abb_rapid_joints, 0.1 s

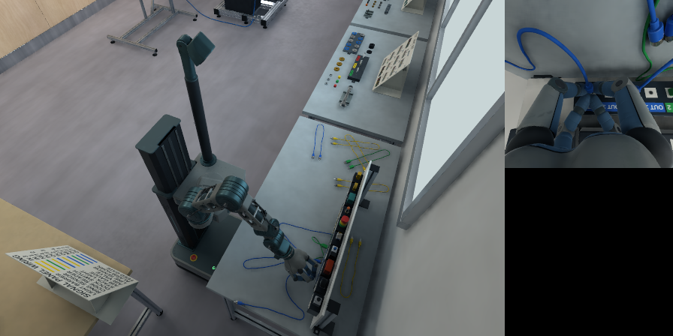R joints 77 -80 35 116 6 -17 -39, 635 -160 73, 72 -5 -69, 53 68 50, 7, tips 0 -16 155, 20 0 157, 0 10 152, -7 0 152. Torso joints 581. Base. Camera 589 -611 1385, -27 53 -81, 90 44 -1
MoveAbsJ [76.7,-80.4,34.8,116.3,5.9,-17.1,-38.9], vmax, fine, tool0;
g_MoveTo 6.6;
Set_thumb [0.0,-15.7,155.5];
Set_index [19.9,0.0,157.1];
Set_middle [0.0,9.8,152.3];
Set_ring [-7.1,0.0,151.6];
Set_torso [580.6];
Set_base [0.0,0.0,0.0];

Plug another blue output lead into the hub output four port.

MoveAbsJ [76.3,-79.8,35.2,115.6,5.8,-16.7,-39.1], vmax, fine, tool0;
g_MoveTo 0.0;
Set_thumb [1.0,4.3,144.5];
Set_index [-20.1,3.0,127.1];
Set_middle [0.0,-15.2,133.2];
Set_ring [17.5,0.0,131.9];
Set_base [0.1,0.0,0.0];
